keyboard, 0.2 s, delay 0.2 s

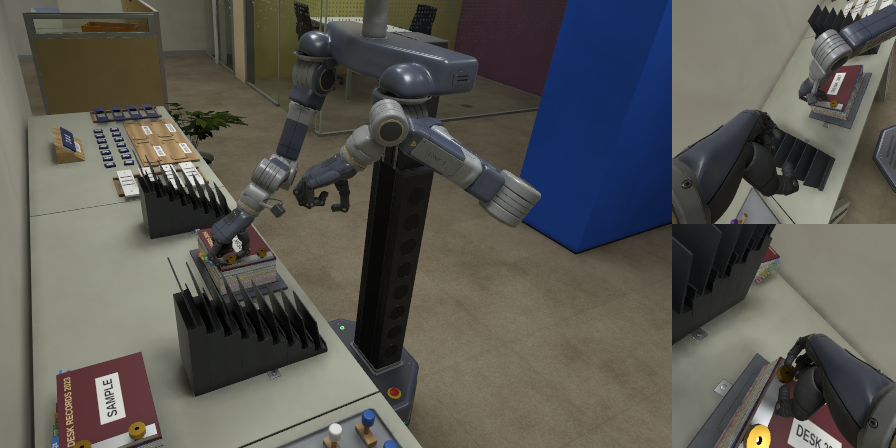R -216 703 1010, 0 100 1, -83 0 -56, 18, tips 11 24 106, 18 69 108, 7 45 64, -10 43 56, -22 41 51. L 1 478 889, 0 100 0, 99 0 -12, 23, tips 17 -20 106, 17 -73 108, 6 -43 74, -10 -40 66, -21 -39 60. Base. Camera 795, 3 49 87, 100 -6 0

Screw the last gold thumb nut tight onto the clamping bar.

R> r18 w3 z9 index 0 -1 0 middle 0 0 4 ring 0 -1 3 little 1 0 5
